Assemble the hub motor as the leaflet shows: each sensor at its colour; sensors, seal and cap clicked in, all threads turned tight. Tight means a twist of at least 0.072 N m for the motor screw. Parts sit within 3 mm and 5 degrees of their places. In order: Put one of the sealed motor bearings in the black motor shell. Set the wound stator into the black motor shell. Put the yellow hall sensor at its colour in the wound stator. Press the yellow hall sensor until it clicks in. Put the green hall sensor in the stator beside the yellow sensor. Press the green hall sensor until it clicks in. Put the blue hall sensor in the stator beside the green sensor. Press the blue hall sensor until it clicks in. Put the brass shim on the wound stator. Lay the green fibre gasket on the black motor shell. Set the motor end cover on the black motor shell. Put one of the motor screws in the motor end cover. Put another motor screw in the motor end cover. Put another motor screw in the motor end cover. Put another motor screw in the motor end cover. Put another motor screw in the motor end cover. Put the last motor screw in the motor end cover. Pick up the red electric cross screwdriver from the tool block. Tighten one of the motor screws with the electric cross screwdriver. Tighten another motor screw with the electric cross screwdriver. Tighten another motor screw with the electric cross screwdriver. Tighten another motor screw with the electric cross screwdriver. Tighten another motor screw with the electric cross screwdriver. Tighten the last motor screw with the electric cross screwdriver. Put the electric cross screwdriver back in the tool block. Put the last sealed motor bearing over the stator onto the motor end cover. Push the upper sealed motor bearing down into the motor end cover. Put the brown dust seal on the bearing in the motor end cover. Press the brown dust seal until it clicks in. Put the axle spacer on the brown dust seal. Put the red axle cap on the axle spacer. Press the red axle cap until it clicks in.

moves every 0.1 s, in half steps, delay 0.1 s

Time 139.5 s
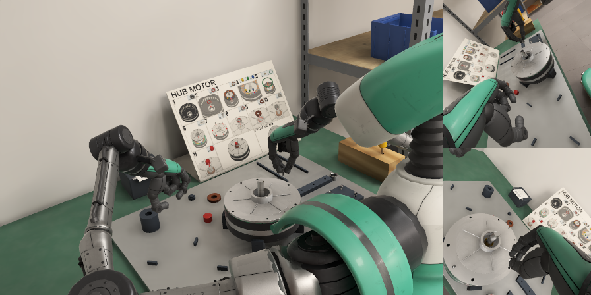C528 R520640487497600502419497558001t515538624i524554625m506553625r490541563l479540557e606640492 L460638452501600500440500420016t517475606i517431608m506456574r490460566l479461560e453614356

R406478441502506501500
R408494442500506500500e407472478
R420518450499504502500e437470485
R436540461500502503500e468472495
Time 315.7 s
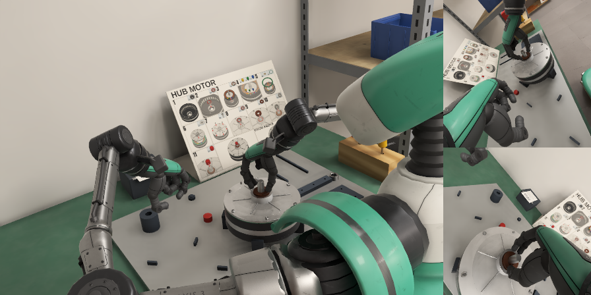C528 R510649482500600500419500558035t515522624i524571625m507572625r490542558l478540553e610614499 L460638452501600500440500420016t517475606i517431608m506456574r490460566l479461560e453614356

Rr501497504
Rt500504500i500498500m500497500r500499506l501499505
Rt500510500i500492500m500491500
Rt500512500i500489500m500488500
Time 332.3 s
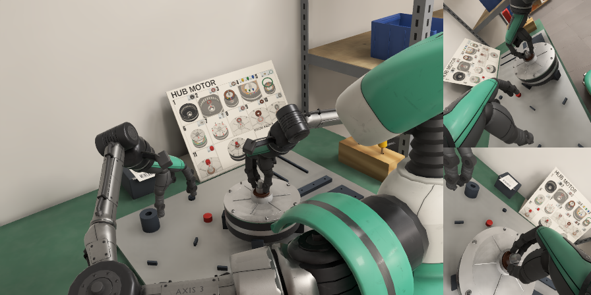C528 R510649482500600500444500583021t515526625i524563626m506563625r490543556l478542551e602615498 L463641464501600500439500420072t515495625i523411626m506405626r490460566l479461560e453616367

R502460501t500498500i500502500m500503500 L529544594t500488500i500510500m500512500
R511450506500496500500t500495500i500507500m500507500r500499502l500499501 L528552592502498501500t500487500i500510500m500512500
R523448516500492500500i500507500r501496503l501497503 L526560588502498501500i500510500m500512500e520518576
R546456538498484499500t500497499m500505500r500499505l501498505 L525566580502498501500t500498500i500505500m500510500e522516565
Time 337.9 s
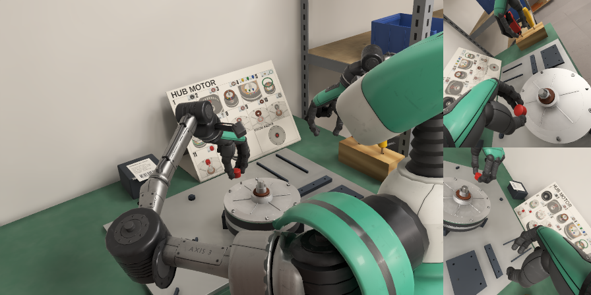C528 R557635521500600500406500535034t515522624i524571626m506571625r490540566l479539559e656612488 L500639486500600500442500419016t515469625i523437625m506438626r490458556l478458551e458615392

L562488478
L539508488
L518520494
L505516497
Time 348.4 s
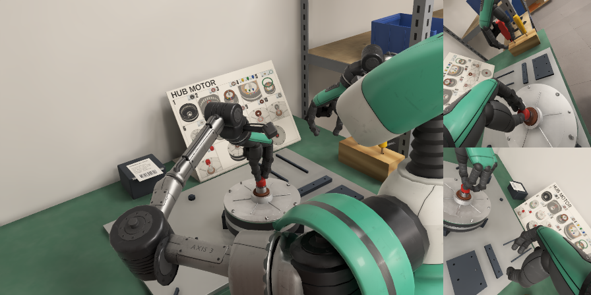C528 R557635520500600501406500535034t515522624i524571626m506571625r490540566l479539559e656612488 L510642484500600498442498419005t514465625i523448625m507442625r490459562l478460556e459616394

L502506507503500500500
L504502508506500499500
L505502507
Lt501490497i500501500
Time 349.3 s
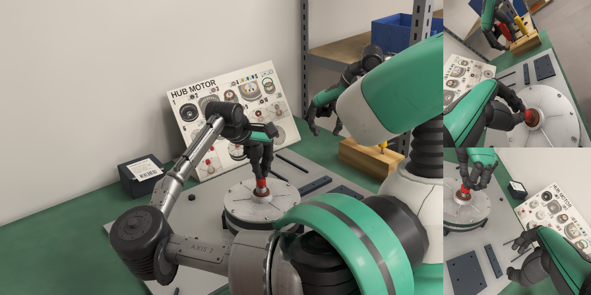C528 R557635520500600500406500535034t515522624i524571626m506571625r490540566l479539559e656612488 L511641485500600500442500419001t514463625i523450624m506444624r490459561l478460556e459616394

hold
Lt501492498i500501500m500501500
Lt501494498
Lt501493498i499504499m500502500r500500499
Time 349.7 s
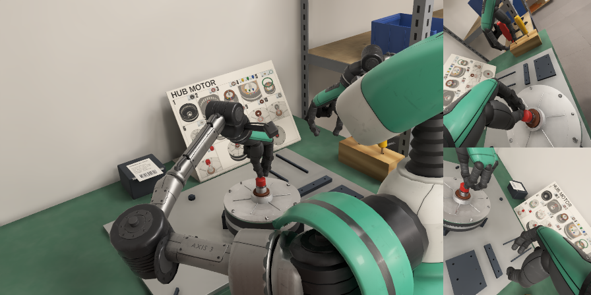C528 R557635521500600500406500535034t515522624i524571626m506571625r490540566l479539559e656612488 L511641485500600500442500419000t515457623i523448625m506445624r490459561l478460556e459615394

Lt501499500i500502500m500499501r500499498l500499498
L500500497l500500498
R500500500 L499502494t501498499i500502499m500499500r500500499l501500499
L501502493i500502499m500501500
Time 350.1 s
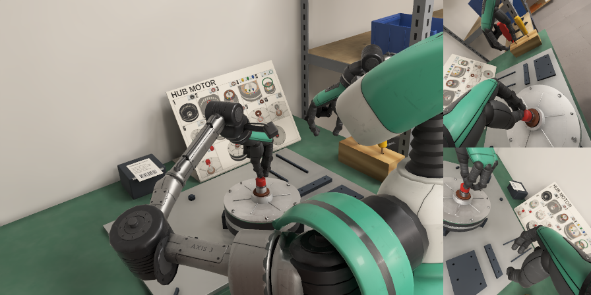C528 R557635521500600500406500535034t515522624i524571626m506571625r490540566l479539559e656612488 L511641485500600500442500419000t515458624i524449626m506444625r490458560l478460554e459616394

L499502494t501496499i499503499r500500501l500500501
Lt501498500i499502499r499500500
Lt501497499i499503499
Lt501494498i499504498m500502499
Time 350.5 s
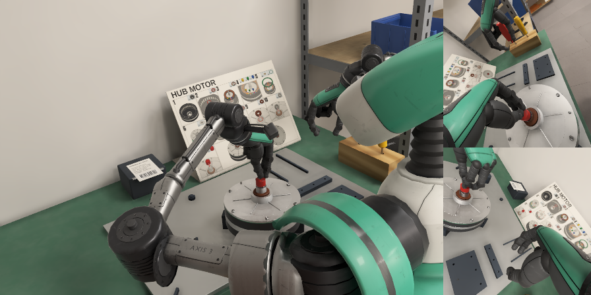C528 R557635521500600500406500535034t515522624i524571626m506571625r490540566l479539559e656612488 L511641484500600500442500419000t515457623i524449625m506445625r490459560l478460555e459616393

L500504500t501493497i499505498m500503498l501500500
L500508500t501492497i499505498
L500514500t501491497i499506498m499503499
L500518500t502490497i498506498m499503499r500500499l500500499
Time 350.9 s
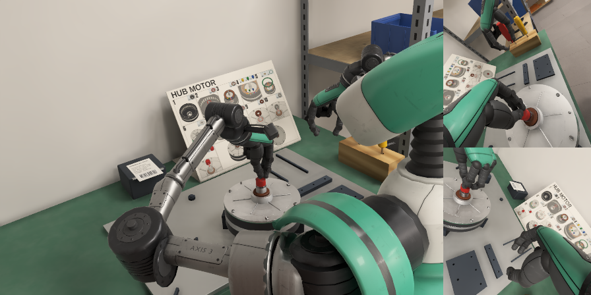C528 R557635520500600500406500535034t515522624i524571626m506571625r490540566l479539559e656612488 L511641484500600500442500419000t515455623i524449625m506446624r490459560l479460555e459616393

L500524500t502489496
L499528502t502489496i498507497m500504498r500499499
L499528502t502488495i498508497r500499499l501499499
L497530503t502487495m500505498r500499499
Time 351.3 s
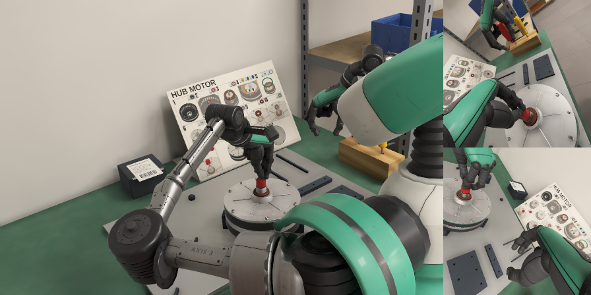C528 R557635520500600501406500535034t515522624i524571626m506571625r490540566l479539559e656612488 L511642483500600501442501419000t515454623i524450625m506447624r490458559l478459553e459616393

L499530504t502486494i497508496m500505497r500499498l501499499
L499532504t503485494i497509496m500506497l500500499
Lt503484493i497510496l500500499
Lm499506497r500500499l500500499
L499534504r500500499
hold
Ll500500499
Lr500499499
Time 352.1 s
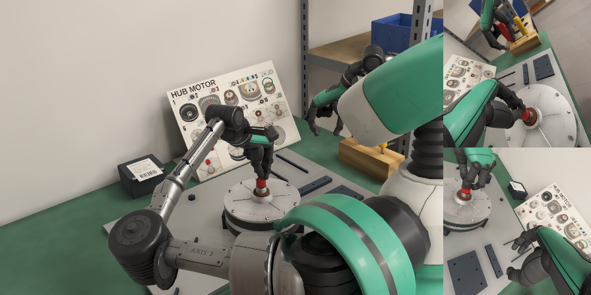C528 R557634520500600501406500535034t515522624i524571626m506571625r490540566l479539559e656612488 L511642483500600501442501419000t514454623i524450625m506447623r490457556l478459551e459616393

hold
L499526504t503486494i497508496m500505498
L499502504t501500499i500496500m501494501r500502502l501500501
L496478502t501523503i502479502m501482502r500504505l501502506
L485460496t501534503i502469501m500471502r500501506l501502505
L468456479t500533502i500478500m500476501r500501505l501502507
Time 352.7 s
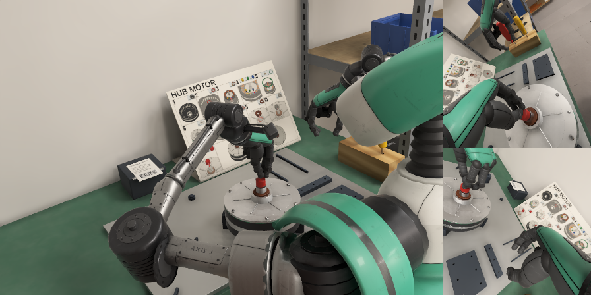C528 R557635521501600500406500535034t515522624i524571626m506571625r490540566l479539559e656612488 L509638484500600499442499419026t515472625i525431627m507430626r490460561l479460555e459615393

L444470461t500519499i498485498m500485500
L423488449500502500500i499493499r500500502l500500502
L408502445498504499500r500500502l500500501e478502425
L405510443r500500502e482502421
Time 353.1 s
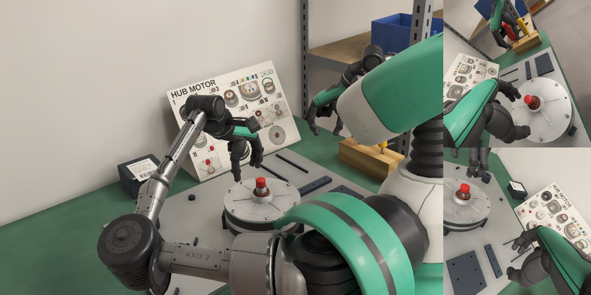C528 R557635520500600500406500535034t515522624i524571626m506571625r490540566l479539559e656612488 L497634475500600500441500419059t515490624i524417626m506416626r490460564l479461559e455614380

L403514441497502500500r500500502e488506423
L406516441499504502500e493504430
L409516444e496502435
L415514449498502499500e499500445
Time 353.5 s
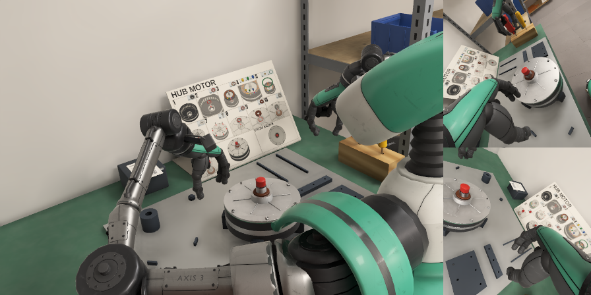C528 R557635520500600500406500535034t515522624i524571626m506571625r490540566l479539559e656612488 L474637461500600500439500421060t515491624i524416626m507416626r490460566l479461560e453615365

L429510457
L444508467
L462504477
L476500485499500502500
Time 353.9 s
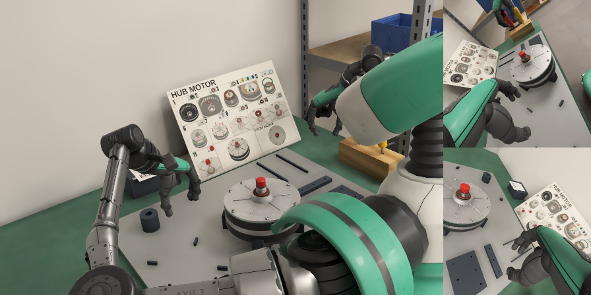C528 R557635521500600500406500535034t515522624i524571626m506571625r490540566l479539559e656612488 L462639454501600499439500421060t515491624i524416626m507416626r490460566l479461560e453615357

L489500494
L497500497
hold
hold
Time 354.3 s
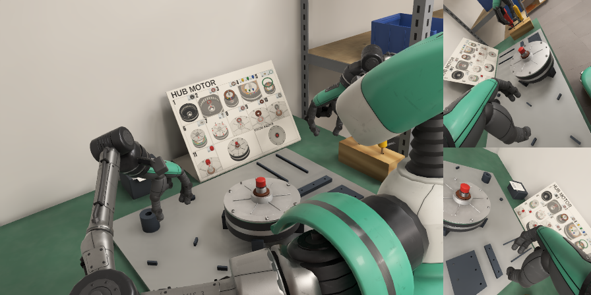C528 R557635521500600500406500535034t515522624i524571626m506571625r490540566l479539559e656612488 L460639453500600499439499421060t515491624i524416626m507416626r490460566l479461560e453615357

hold
hold
hold
hold
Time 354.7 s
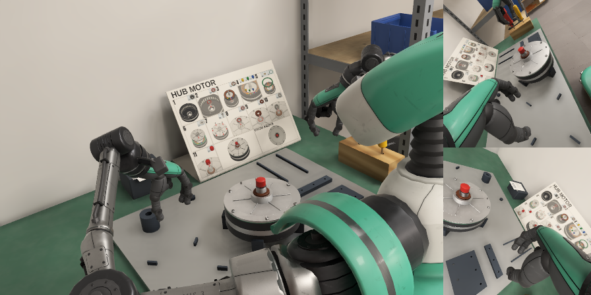C528 R557635521500600500406500535034t515522624i524571626m506571625r490540566l479539559e656612488 L460639453500600499439499421060t515491624i524416626m507416626r490460566l479461560e453615357

hold
hold
hold
hold
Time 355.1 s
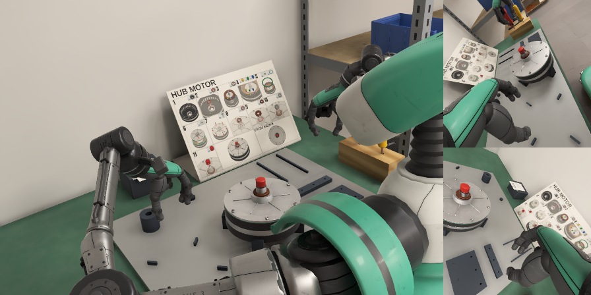C528 R557635521500600500406500535034t515522624i524571626m506571625r490540566l479539559e656612488 L460639453500600499439499421060t515491624i524416626m507416626r490460566l479461560e453615357

done
